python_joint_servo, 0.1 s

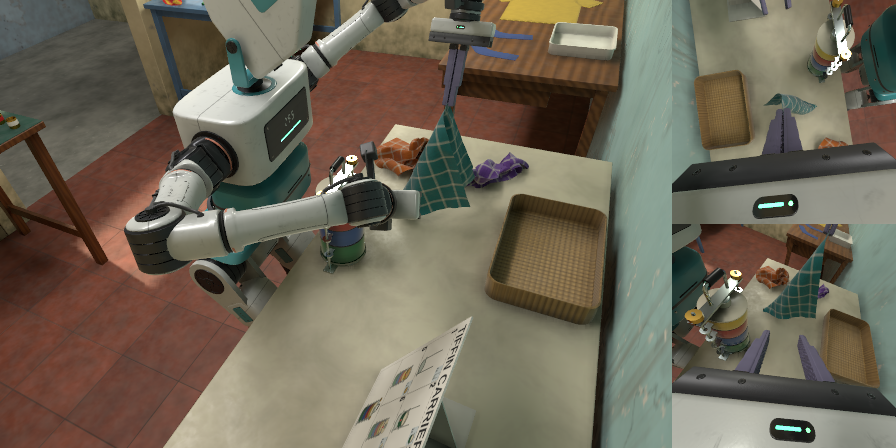R joints 123 58 -114 95 -28 68 -75, 456 -142 257, -3 77 -63, 98 13 11, 53. L joints 128 34 -100 71 134 -98 -50, 485 146 347, -2 -37 -93, -100 5 0, 2. Torso joints 286. Base. Camera 661 -837 855, -33 67 -66, 92 39 -6
right.servo_j([2.144, 1.011, -1.993, 1.664, -0.481, 1.183, -1.308])
right.gripper.move(0.053)
left.servo_j([2.235, 0.599, -1.748, 1.238, 2.334, -1.703, -0.872])
left.gripper.move(0.002)
torso.move(0.286)
base.move(0.000, 0.000, 0.000)

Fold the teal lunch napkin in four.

right.servo_j([2.114, 1.047, -2.008, 1.709, -0.458, 1.079, -1.261])
right.gripper.move(0.050)
left.servo_j([2.243, 0.560, -1.709, 1.104, 2.389, -1.747, -0.891])
left.gripper.move(0.000)
torso.move(0.287)
